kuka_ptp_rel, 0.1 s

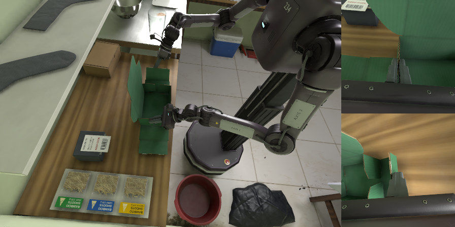R joints 18 29 -20 85 -59 -37 87, 555 -161 100, 38 36 -85, -1 -92 -40, 0. L joints -2 27 -36 91 19 -25 30, 554 181 64, 85 -4 -52, -5 -100 0, 3. Torso joints 878. Base. Camera 527 607 824, -8 -53 -85, -100 -1 10

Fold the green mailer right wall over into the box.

R: PTP_REL {A1 1.25, A2 -1.07, A3 -1.41, A4 0.91, A5 -0.98, A6 -3.26, A7 1.50}
L: PTP_REL {A1 0.00, A2 0.06, A3 0.06, A4 -0.01, A5 -0.09, A6 0.03, A7 0.06}
L: GRIP(5.0)
